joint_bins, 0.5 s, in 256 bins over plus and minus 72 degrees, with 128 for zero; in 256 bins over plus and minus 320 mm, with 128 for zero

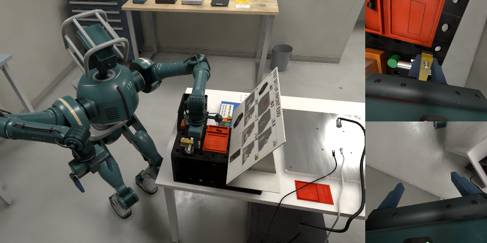R joints -15 128 28 113 127 -84 36, 369 -307 268, 0 0 -100, 0 100 0, 110. L joints 113 19 -100 76 -69 93 86, 513 78 235, 0 0 -100, 51 -86 0, 23. Torso joints 254. Base. Camera 981 -467 1022, -52 52 -68, 73 68 -4

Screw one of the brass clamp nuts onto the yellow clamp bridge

128 128 128 128 128 128 128 255 129 128 128 128 128 128 128 79 128 128 128 128
